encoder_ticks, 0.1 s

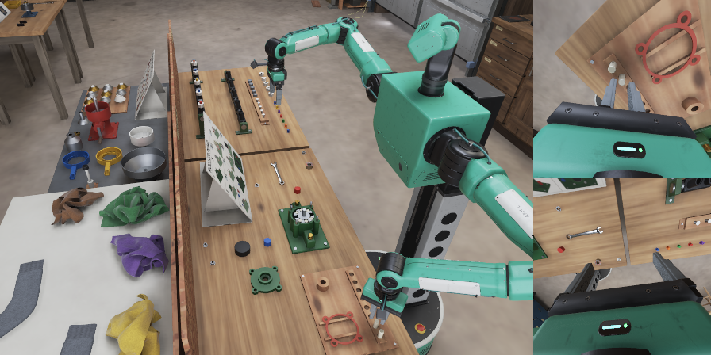R joints 0 102 4 114 103 -89 25, 436 -503 294, 0 0 -100, 0 -100 0, 110. L joints 93 92 -119 126 -106 70 -99, 360 460 65, -1 0 -100, 70 -71 -1, 22. Torso joints 698. Base. Camera 818 1016 1083, -17 -76 -62, -98 22 1
2050,3213,2099,3350,3222,1035,2329,110,3110,3099,695,3483,846,2845,923,22,698,0,0,2048

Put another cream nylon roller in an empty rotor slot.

2049,3213,2099,3349,3223,1035,2329,110,3098,3091,688,3478,836,2829,929,22,698,0,0,2048
